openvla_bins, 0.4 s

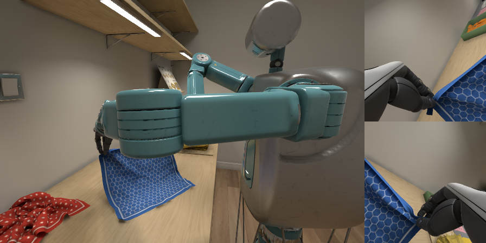R -67 75 842, -20 88 43, -68 -44 58, 0, tips 16 42 123, 21 56 124, 4 58 124. L -284 103 658, -20 88 43, 64 45 -62, 0, tips 15 -38 125, 20 -49 125, 4 -48 125. Base. Camera 1220, 1 -98 -22

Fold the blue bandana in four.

117 144 144 133 128 133 0 128 128 128 128 128 128 128 128 128 117 144 145 133 127 133 0 128 128 128 128 128 128 128 128 128 128 128 128
